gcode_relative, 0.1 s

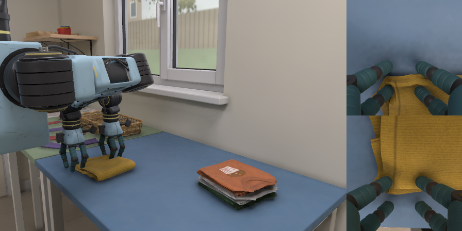R 277 134 21, 0 0 -100, 0 -100 0, 27, tips 18 -22 131, 19 21 131, -19 22 131, -19 -22 131. L 429 132 21, 0 0 -100, 0 -100 0, 27, tips 18 21 131, 19 -22 131, -19 -22 131, -19 22 131. Base. Camera -124 -758 392, 69 69 -21, 71 -70 1

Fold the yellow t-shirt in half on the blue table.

T1 G91 G1 X0.0 Y0.0 Z0.0 A0.0 B0.0 C0.0 S27.5
T2 G91 G1 X0.6 Y-0.4 Z-0.3 A0.0 B0.0 C0.0 S27.2
